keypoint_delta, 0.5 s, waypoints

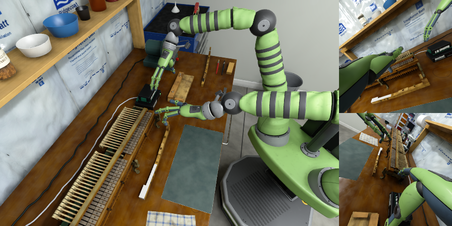R -31 638 806, 0 100 0, -59 0 -81, 118, tips 15 -30 140, 25 142 130, 5 148 137. L 37 643 497, -28 96 8, 95 29 -14, 7, tips 83 -113 83, 27 -162 112, 6 -107 144. Camera 1720, -2 75 66, 100 2 0

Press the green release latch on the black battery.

R400536541465500518535499481t500500500i500499500m500499500 L478563632467488525472474549t500500500i500500500m500500500
